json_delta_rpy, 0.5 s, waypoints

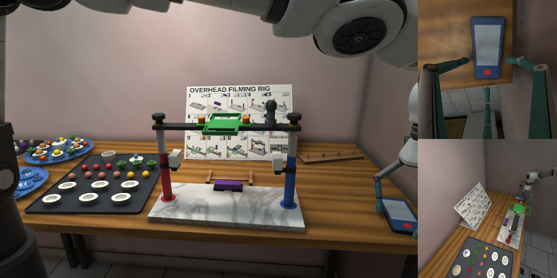R 268 -830 823, -3 1 -100, -62 -78 1, 99, tips 0 -56 200, 49 28 200, -49 28 199. Base. Camera -321 -452 1253, 92 14 -35, 13 -99 -5

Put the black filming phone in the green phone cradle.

{"arm": {"position": {"x": 0.3, "y": 0.0, "z": -11.5}, "rotation": {"roll": -0.1, "pitch": 0.0, "yaw": 0.0}, "thumb": {"thumb_x": 0.0, "thumb_y": -0.2, "thumb_z": 0.0}, "index": {"index_x": 0.3, "index_y": 0.1, "index_z": 0.0}, "middle": {"middle_x": -0.3, "middle_y": 0.1, "middle_z": 0.0}}, "base": {"forward": 0.1, "left": -0.1, "turn_left": 0.0}}
